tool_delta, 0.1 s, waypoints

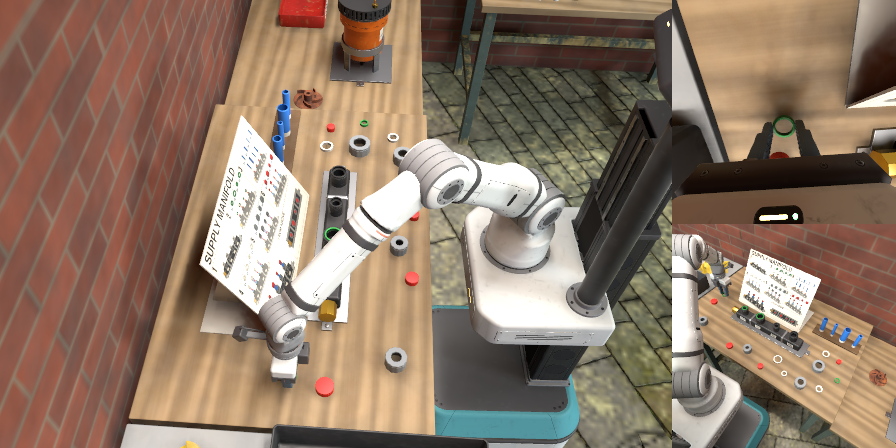R -89 1248 605, 0 100 0, 7 0 100, 32. Base. Camera 1276, 1 78 63, 100 -1 0

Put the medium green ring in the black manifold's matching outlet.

R502529469500500500496 B500500500
